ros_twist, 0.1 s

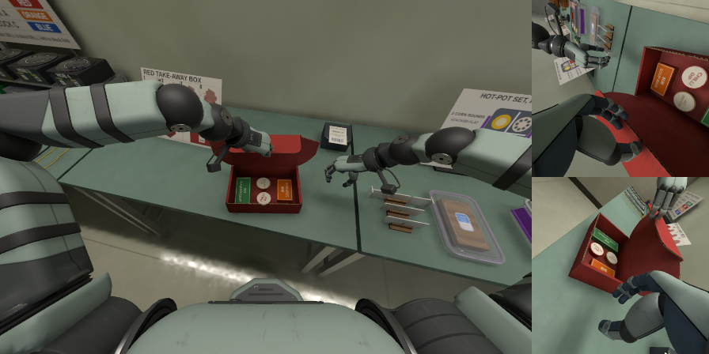R 442 -225 973, 0 0 -100, 48 88 0, 36, tips 12 15 104, 20 63 106, 5 63 105, -8 34 56. L 496 30 1055, 58 15 -80, 1 98 19, 32, tips 13 -16 104, 21 -64 105, 5 -58 102, -8 -34 55. Base. Head 0 54. Camera 126 -1 1432, 59 0 -81, 0 -100 0

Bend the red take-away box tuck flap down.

right_twist: {linear: {x: 0.000, y: 0.004, z: 0.001}, angular: {x: 0.00, y: 0.00, z: 0.00}}
right_gripper: {position: 0.036}
right_thumb: {thumb_x: 0.000, thumb_y: 0.000, thumb_z: 0.000}
right_index: {index_x: 0.000, index_y: 0.000, index_z: 0.000}
right_middle: {middle_x: 0.000, middle_y: 0.000, middle_z: 0.000}
right_ring: {ring_x: 0.000, ring_y: 0.000, ring_z: 0.000}
left_twist: {linear: {x: 0.052, y: -0.001, z: -0.087}, angular: {x: -0.08, y: -0.63, z: -0.11}}
left_gripper: {position: 0.037}
left_thumb: {thumb_x: 0.000, thumb_y: 0.000, thumb_z: 0.000}
left_index: {index_x: 0.000, index_y: 0.000, index_z: 0.000}
left_middle: {middle_x: 0.000, middle_y: -0.012, middle_z: 0.006}
left_ring: {ring_x: 0.000, ring_y: 0.000, ring_z: 0.000}
cmd_vel: {linear: {x: 0.000, y: 0.000}, angular: {z: 0.00}}
head: {pan: 0.00, tilt: 0.00}
